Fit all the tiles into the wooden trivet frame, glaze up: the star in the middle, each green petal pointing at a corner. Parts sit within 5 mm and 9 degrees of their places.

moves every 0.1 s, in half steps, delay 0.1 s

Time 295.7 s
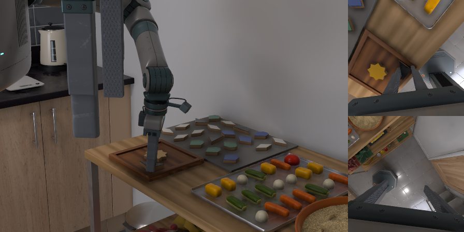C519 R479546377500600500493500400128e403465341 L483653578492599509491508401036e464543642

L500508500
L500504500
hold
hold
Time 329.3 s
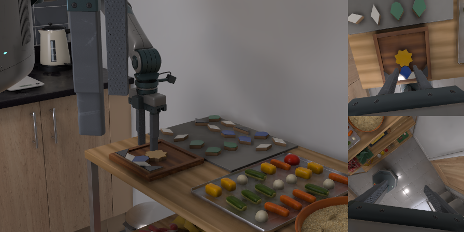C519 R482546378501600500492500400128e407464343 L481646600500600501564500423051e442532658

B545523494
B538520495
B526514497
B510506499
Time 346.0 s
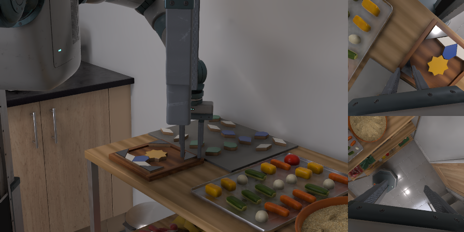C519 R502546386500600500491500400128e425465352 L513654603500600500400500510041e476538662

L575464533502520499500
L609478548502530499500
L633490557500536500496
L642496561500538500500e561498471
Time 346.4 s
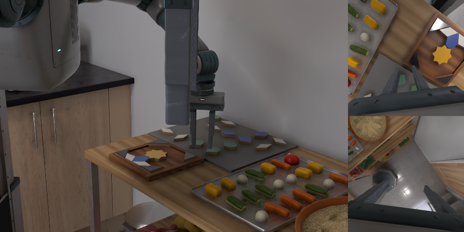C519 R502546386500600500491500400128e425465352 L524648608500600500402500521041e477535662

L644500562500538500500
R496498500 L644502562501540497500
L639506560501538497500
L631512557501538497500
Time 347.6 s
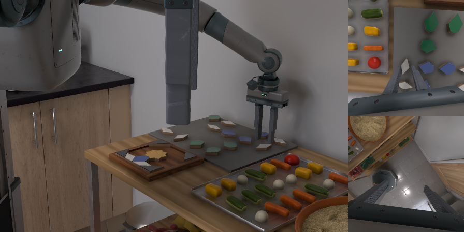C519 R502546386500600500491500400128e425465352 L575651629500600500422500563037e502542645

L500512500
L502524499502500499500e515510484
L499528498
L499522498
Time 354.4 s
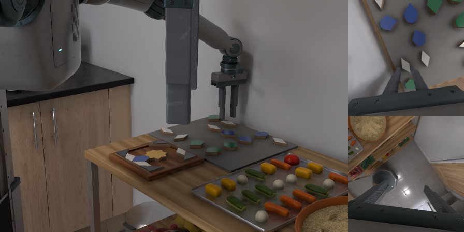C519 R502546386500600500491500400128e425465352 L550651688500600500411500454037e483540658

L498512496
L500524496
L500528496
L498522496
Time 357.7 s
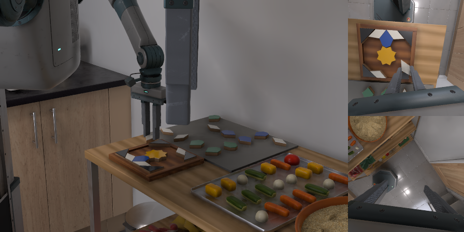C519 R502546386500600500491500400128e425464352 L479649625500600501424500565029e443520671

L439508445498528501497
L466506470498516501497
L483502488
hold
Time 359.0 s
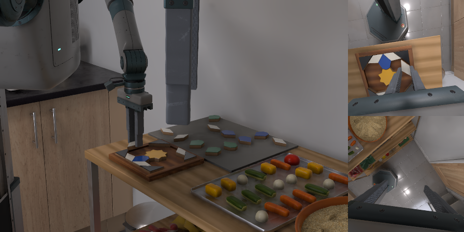C519 R502546386500600500491500400128e425464352 L468650616500600499436500577029e445522671

L496510502
L496518502
L498522501
L498520501
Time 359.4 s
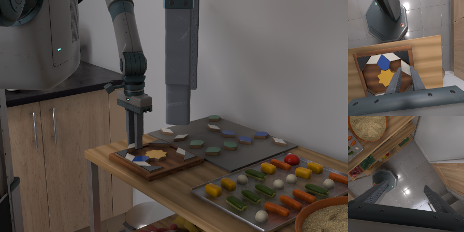C519 R502546386500600500491500400128e425464352 L468653616500600500436500577029e447524671

L498516501
L498510501
hold
hold
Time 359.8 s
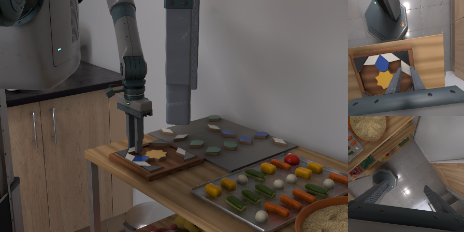C519 R502546386500600500491500400128e425464352 L468656616500600500436500577029e449526670

L498500501500500500510
L498500501500500500505
hold
hold
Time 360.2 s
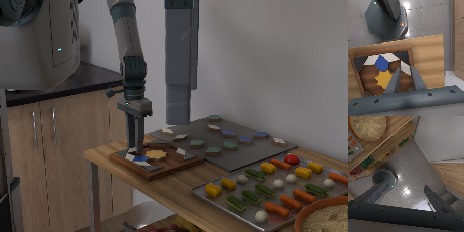C519 R502546386500600500491500400128e425464352 L468656616500600500436500577034e449526670

L497496499
L497484499
L500468504500496500500
L512458525500480500500e458462504
L527458553499458498500e445454506
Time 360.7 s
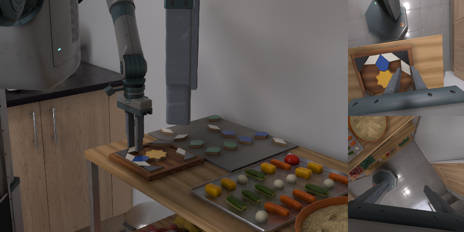C519 R502546386500600500491500400128e425464352 L468653616500600500436500577034e447524671

L547472590499432498500e443458505
L560486618500410500503e453468504
L570498633500400500500
L573506636499396498500
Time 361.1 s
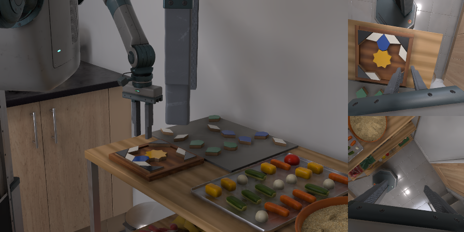C519 R502546386500600500491500400128e425465352 L475648630500600500413500549037e438517672

L569510631499400498500
L564512620502408499500
L549512594502428499500
L534510568502448499500
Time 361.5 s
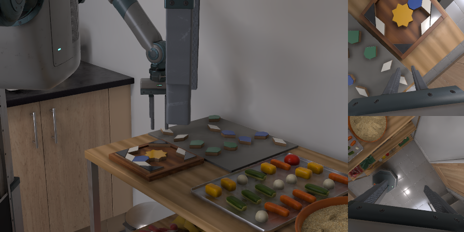C519 R502546386500600500491500400128e425464352 L488650654500600499401500488037e437516672

L517506536502472499500
hold
hold
hold
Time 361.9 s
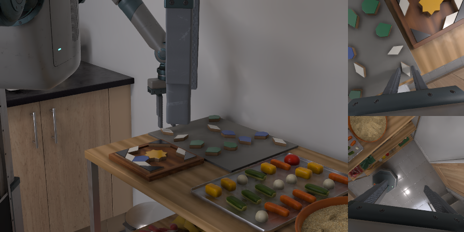C519 R502546386500600500491500400128e425464352 L493652663500600500406500465037e440518671

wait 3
L497498499
hold
hold
L498510496
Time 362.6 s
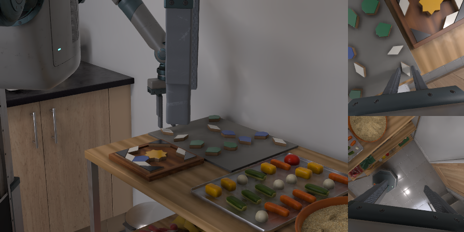C519 R502546386500600500491500400128e425464352 L493652663500600500406500466037e440518671

L498522496500498500500
L498528496
L499522498
L499512498
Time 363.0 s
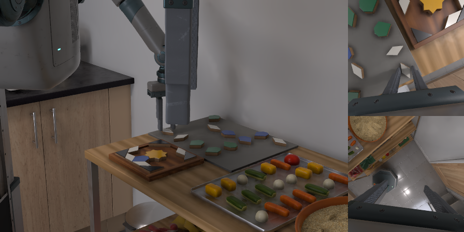C519 R502546386500600500491500400128e425464352 L493655662500600500406500465037e442519671

L499504498499500498489
L497500499
hold
hold
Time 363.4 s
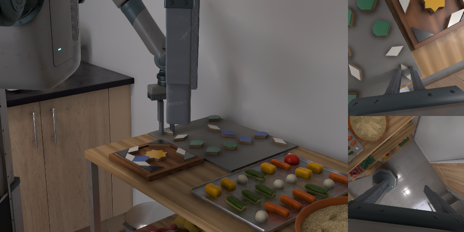C519 R502546386500600500491500400128e425464352 L493657662501600500406501465029e444520671

hold
L499498498500500500497
L499498498500500500497
L499498498500500500497
L497498499500500500497
L497498499500500500497
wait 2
L498478501
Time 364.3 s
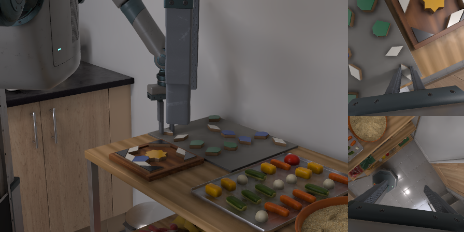C519 R502546386500600500491500400128e425464352 L493657662500600500406500465029e444520671

L500460496
L502450471500494500500
L501456437500486500500
L505472398500476500500
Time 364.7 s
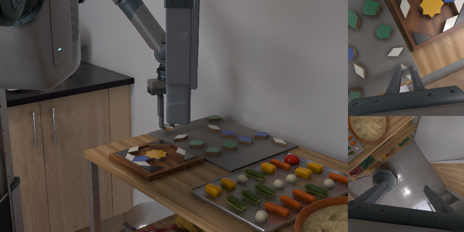C519 R502546386500600500491500400128e425464352 L493651659500600500407500463029e440518671

L509490370500468500500
L512504353500464500497
L510510354498464501497
L506510382498472501500
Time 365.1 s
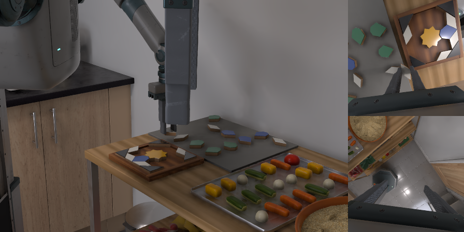C519 R502546386500600500491500400128e425464352 L495649637500600501416501446029e445520671

L503508417498480501500
L500504458
hold
L498500496
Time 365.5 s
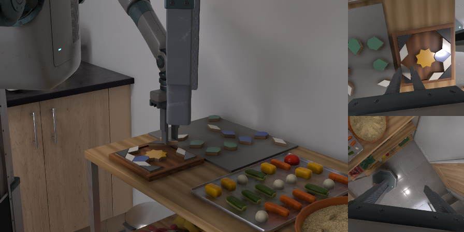C519 R502546386500600500491500400128e425464352 L496650623500600500423500437029e453526670

hold
hold
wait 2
L498502501502498499500
L498506501
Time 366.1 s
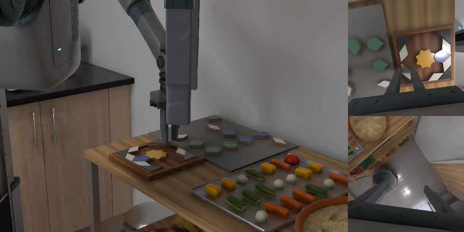C519 R502546386500600500491500400128e425464352 L496651623500600500423500437029e454526670

L497514499
L497520499
L497520499
L497514499
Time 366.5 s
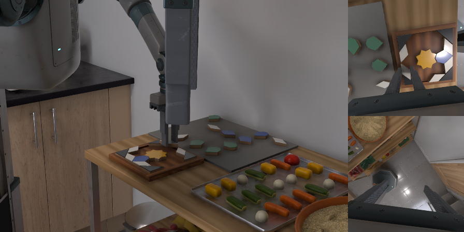C519 R502546386500600500491500400128e425464352 L496653623500600501423500436029e455528669

L498508501
L498504501
hold
hold
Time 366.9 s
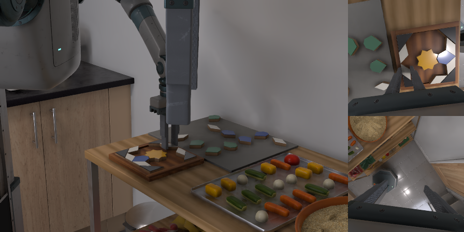C519 R502546386500600500491500400128e425464352 L496655623500600501423500436029e456529669

hold
L499498498500500500510
L499498498500500500505
hold
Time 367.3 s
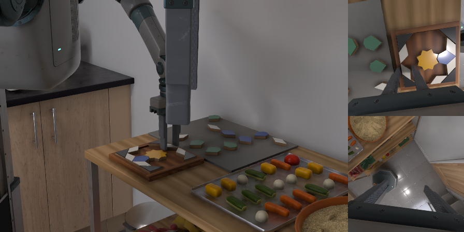C519 R502546386500600500491500400128e425464352 L496655623500600501423500436037e456529669

hold
L498492501
L498476501
L506464513499496498500
L523458534499492498500
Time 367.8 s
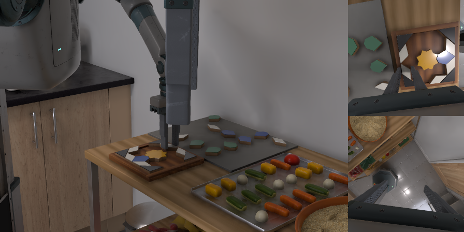C519 R502546386500600500491500400128e425464352 L496654623500600501423500436034e456528669

L544464565498486501500
L567478595498480501500
L582490612500476500503
L588498620500474500500
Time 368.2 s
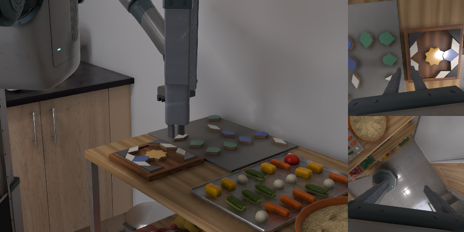C519 R502546386500600500491500400128e425464352 L503648632500600500428500430034e452524670

L589500622502474499500
L587502623502474499500
L584506617501474497500e550520489
L580512613501476497500e561522484
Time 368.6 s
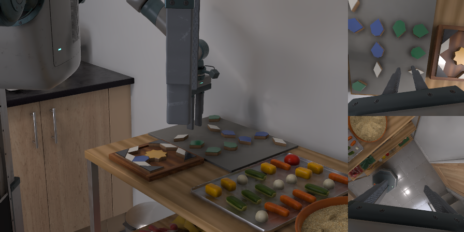C519 R502546386500600500491500400128e425464352 L519648654499600499440499420037e456526669

L569512595501480497500
L552512573502484499500
L532508545
L515504522
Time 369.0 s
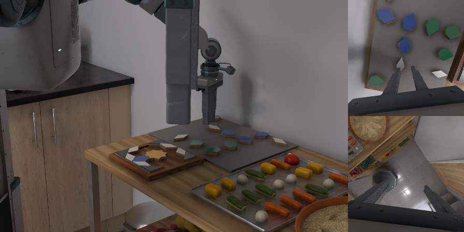C519 R502546386500600500491500400128e425465352 L532651672500600499452499412037e466530666

hold
hold
hold
hold
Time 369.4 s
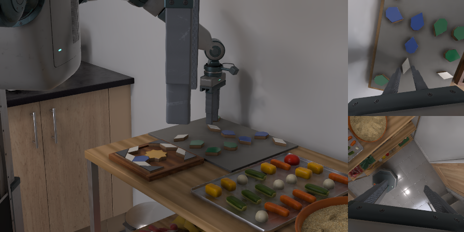C519 R502546386500600500491500400128e425465352 L535651675500600499453499412037e468531666

L498512496502498499500
L497526495
L497528495503500501500
L496522497
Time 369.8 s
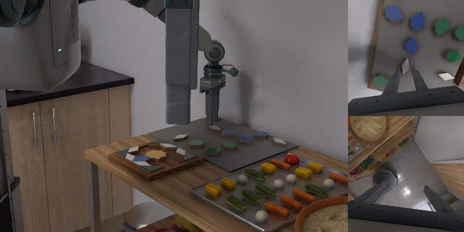C519 R502546386500600500491500400128e425465352 L534654674501600500454500411037e469532665

L499512498
L498506501500500500489
L497500499
hold
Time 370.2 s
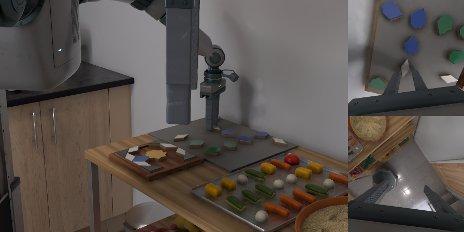C519 R502546386500600500491500400128e425465352 L535657674500600501453500412029e470534664

L497498499
L497498499500500500497
L497498499500500500497
L497498499500500500497
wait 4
L498478501500500500497
L494458496500498500500
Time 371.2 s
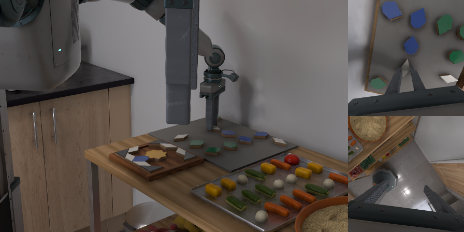C519 R502546386500600500491500400128e425465352 L534657674500600501453500412029e470534664

L474448477499484498500
L446454450499468498500
L412470422499450498500
L389486402499436498500
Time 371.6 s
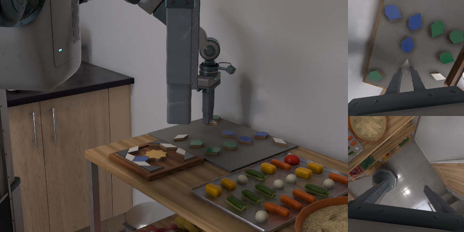C519 R502546386500600500491500400128e425465352 L529649669501600501465501406029e463529667

L378496392497428499500
L377500390496426502497
L380502391496428502500
L381504393498430501497
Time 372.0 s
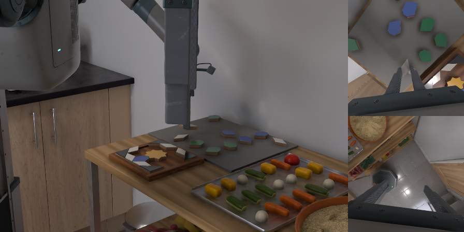C519 R502546386500600500491500400128e425465352 L508648651501600501507501400029e450523670

L382506395498430501497
L384508395497430499497
L396510407497438499500
L418510426497450499500
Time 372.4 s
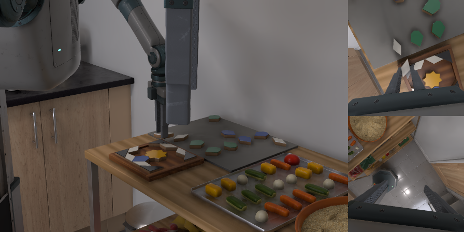C519 R502546386500600500491500400128e425464352 L487650632501600501548500412029e444521671

L446506452498466501497
L473504475
hold
hold
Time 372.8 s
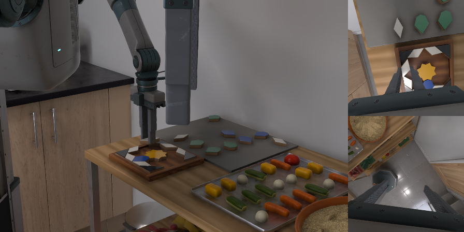C519 R502546386500600500491500400128e425464352 L478651624501600501564500423029e444521671

hold
hold
L496500502
L496506502498500501500
L496514502
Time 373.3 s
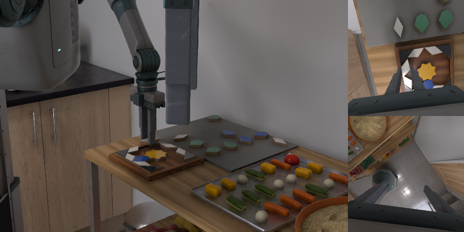C519 R502546386500600500491500400128e425465352 L478651624501600500564500423029e444522671

L496520502
L496520502
L497514499
L499508498
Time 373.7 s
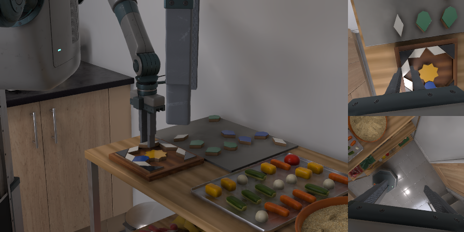C519 R502546386500600500491500400128e425465352 L478655624500600500564500423029e446523671

L500504500
L498502501
hold
hold
L497498499500500500510
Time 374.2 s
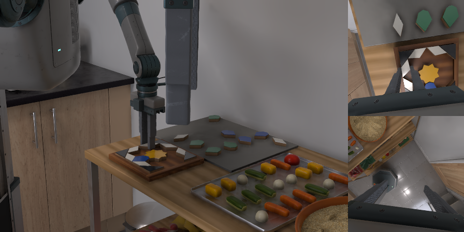C519 R502546386500600500491500400128e425465352 L478656624500600500564500423029e447524671

L497498499500500500505
hold
hold
L498496501
L498482501
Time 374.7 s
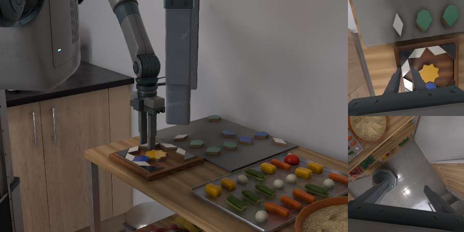C519 R502546386500600500491500400128e425465352 L478656624500600500564500423034e447524671

L502468504500502500500
L518458516502508499500
Re503498501 L539458535502518499500e470482503
L564474560502528499500
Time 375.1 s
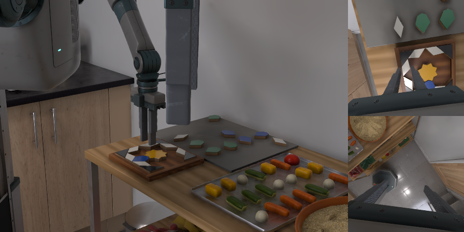C519 R502546386500600500491500400128e425465352 L479651625500600500562500422034e444521671

L583492578500536500503
L595508588500540500500
L597514587500540500500
L577514570500534500500
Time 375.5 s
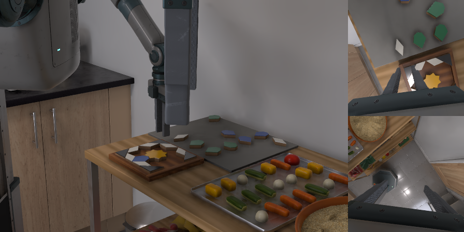C519 R502546386500600500491500400128e425464352 L492649638500600500546500411037e444521671

L552512549502524499500
L525506526
L507500510502506499500
L499498503
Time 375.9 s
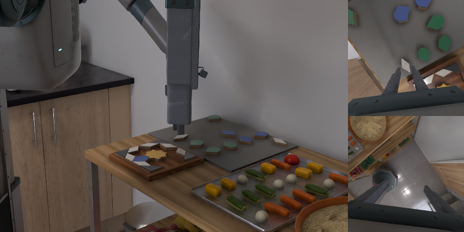C519 R502546386500600500491500400128e425464352 L504651648500600500531500405037e449523671

hold
hold
L499512498
L500524496499498498500
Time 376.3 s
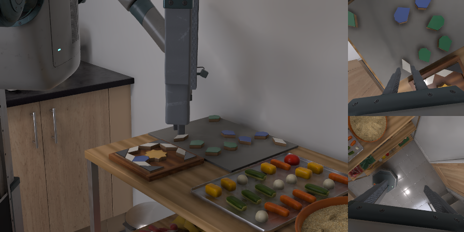C519 R502546386500600500491500400128e425464352 L504651648500600500530500405037e449523671

L500528496
L501522497
L497512499
L497506499500500500489
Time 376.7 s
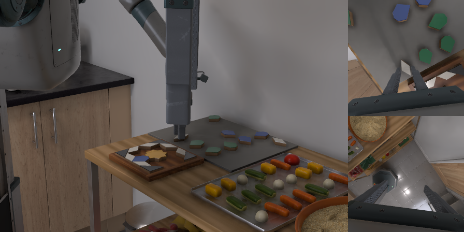C519 R502546386500600500491500400128e425464352 L504656648500600500531500405037e452525670

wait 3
L497500499500500500497
hold
hold
L497478499
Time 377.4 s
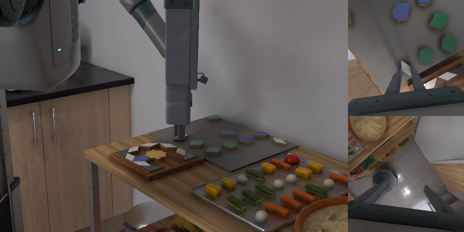C519 R502546386500600500491500400128e425464352 L504657648500600500531500405029e452525670

L497460495
L499448470500494500500
L496454435500488500500
L494470394500478500500
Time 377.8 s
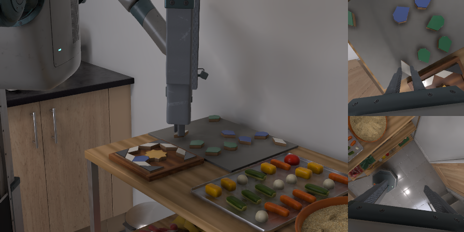C519 R502546386500600500491500400128e425464352 L504652646500600500531500405029e449523671

L496486365500472500500
L494500348500470500500
L494504343500468500500e590548475
L493508350498468501500
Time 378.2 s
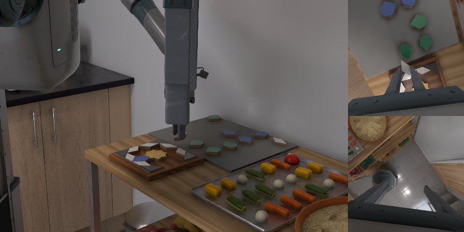C519 R502546386500600500491500400128e425464352 L504648625500600501545500411029e455527669

L495508363498472501500
L493510392498478501500
L495508423499484498500
L496504458499490498500
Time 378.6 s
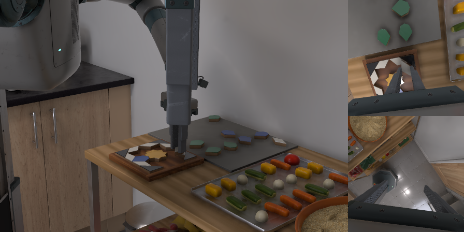C519 R502546386500600500491500400128e425464352 L503650600500600501560501420029e472536664

hold
hold
hold
hold
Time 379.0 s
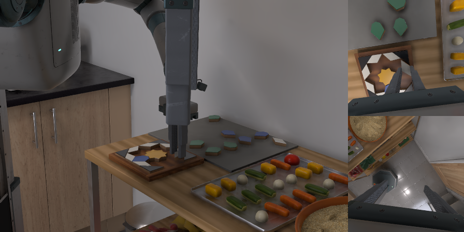C519 R502546386500600500491500400128e425464352 L503650595501600500564500423029e475539662

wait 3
L500498500
hold
hold
L498504501
L498508501
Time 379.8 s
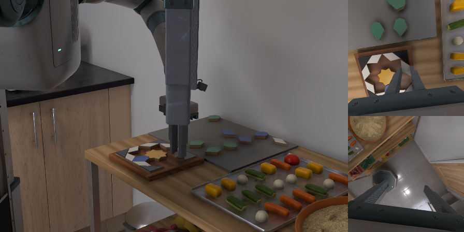C519 R502546386500600500491500400128e425464352 L503650595500600500564500423029e475539662

L496516502
L498522501
L498520501
L498516501
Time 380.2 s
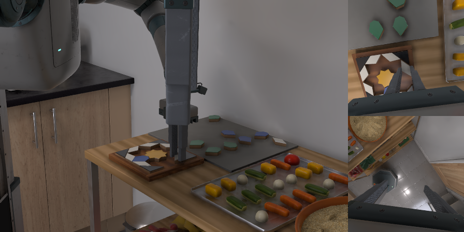C519 R502546386500600500491500400128e425464352 L503654595500600500563500423029e476540661

L498508501
L498504501
hold
hold
L498500501498500501510
